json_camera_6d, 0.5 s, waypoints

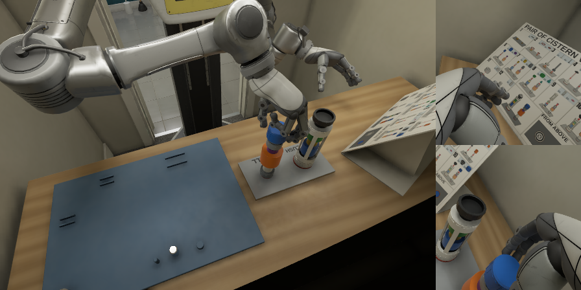R 138 -39 518, 2 62 79, 81 46 -38, 51, tips 13 17 134, 25 85 136, 7 84 135, -11 43 71. L 391 -199 727, 25 95 -17, -96 23 -13, 104, tips 9 10 133, 25 -112 135, 6 -113 135, -11 -113 131. Base. Camera 600, -3 -61 -79
{"right": {"position": [0.138, -0.039, 0.518], "rotation": [0.591, -0.642, 0.488, 0.806, 0.457, -0.376], "gripper": 0.051, "thumb": [0.013, 0.017, 0.134], "index": [0.025, 0.085, 0.136], "middle": [0.007, 0.084, 0.135], "ring": [-0.011, 0.043, 0.071]}, "left": {"position": [0.391, -0.199, 0.727], "rotation": [0.086, -0.197, -0.977, -0.965, 0.228, -0.131], "gripper": 0.104, "thumb": [0.009, 0.010, 0.133], "index": [0.025, -0.112, 0.135], "middle": [0.006, -0.113, 0.135], "ring": [-0.011, -0.113, 0.131]}, "base": [0.000, 0.000, 0.000]}

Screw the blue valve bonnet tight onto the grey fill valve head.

{"right": {"position": [0.138, -0.038, 0.517], "rotation": [-0.257, -0.757, 0.601, 0.966, -0.223, 0.131], "gripper": 0.052, "thumb": [0.013, 0.017, 0.134], "index": [0.025, 0.085, 0.136], "middle": [0.007, 0.084, 0.135], "ring": [-0.011, 0.043, 0.072]}, "left": {"position": [0.392, -0.198, 0.728], "rotation": [0.088, -0.197, -0.976, -0.965, 0.228, -0.133], "gripper": 0.104, "thumb": [0.009, 0.010, 0.133], "index": [0.025, -0.112, 0.135], "middle": [0.007, -0.113, 0.135], "ring": [-0.011, -0.113, 0.131]}, "base": [0.000, 0.000, 0.000]}
